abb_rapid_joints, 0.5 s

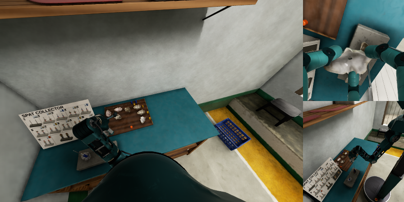R joints -47 19 125 -29 -106 -153, 392 248 224, 7 4 -100, -100 -3 -7, 41, tips 0 -28 152, 24 14 152, -27 15 152. Torso joints 776. Base. Camera 107 -7 826, 64 -6 -77, -10 -100 0
MoveAbsJ [-46.6,18.9,125.0,-29.4,-106.0,-152.6], vmax, fine, tool0;
g_MoveTo 41.5;
Set_thumb [0.0,-28.3,152.2];
Set_index [24.3,14.0,151.8];
Set_middle [-26.7,15.4,152.0];
Set_torso [775.6];
Set_base [0.0,0.0,0.0];

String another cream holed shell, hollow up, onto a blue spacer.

MoveAbsJ [-52.6,17.5,132.9,-20.5,-108.1,-164.0], vmax, fine, tool0;
g_MoveTo 26.6;
Set_thumb [0.0,-22.8,150.6];
Set_index [17.6,9.8,149.6];
Set_middle [-18.2,10.3,149.5];
Set_base [-0.1,0.0,0.0];
